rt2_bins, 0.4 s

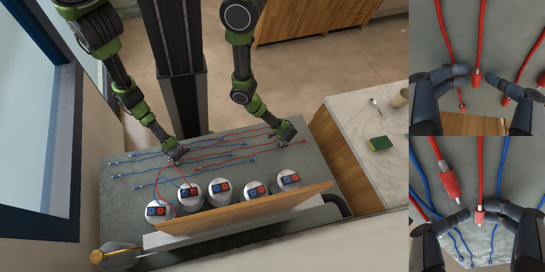R 204 -124 2, 8 -17 -98, 100 6 7, 21, tips 0 -19 128, 12 19 130, -12 19 131. L 182 526 2, 5 19 -98, -100 -5 -6, 26, tips 0 22 129, 12 -21 130, -12 -21 131. Base. Camera 717 22 1250, -46 4 -89, 14 99 -3

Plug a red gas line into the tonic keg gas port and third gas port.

0 128 128 127 128 128 128 233 128 134 128 128 124 129 128 124 128 128 128 128 128 128 128 223 128 124 128 128 133 128 128 132 128 128 128 128
